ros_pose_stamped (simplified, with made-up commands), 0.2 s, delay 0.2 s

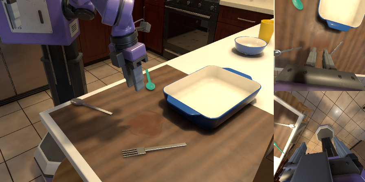R 416 80 1190, 0 0 -100, 0 -100 0, 94. L 543 517 1065, -5 18 -98, 68 73 10, 24. Camera 1085 581 1398, -83 -9 -55, -10 99 -1
right_pose: {position: {x: 0.4162, y: 0.0801, z: 1.1902}, orientation: {x: -1.000, y: 0.000, z: 0.000, w: 0.000}}
right_gripper: {position: 0.0940}
left_pose: {position: {x: 0.5431, y: 0.5174, z: 1.0651}, orientation: {x: -0.363, y: -0.927, z: -0.074, w: 0.054}}
left_gripper: {position: 0.0240}

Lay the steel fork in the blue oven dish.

right_pose: {position: {x: 0.4161, y: 0.0798, z: 1.1904}, orientation: {x: -1.000, y: 0.000, z: 0.000, w: 0.000}}
left_pose: {position: {x: 0.6171, y: 0.5501, z: 1.0030}, orientation: {x: -0.515, y: -0.846, z: -0.124, w: 0.058}}
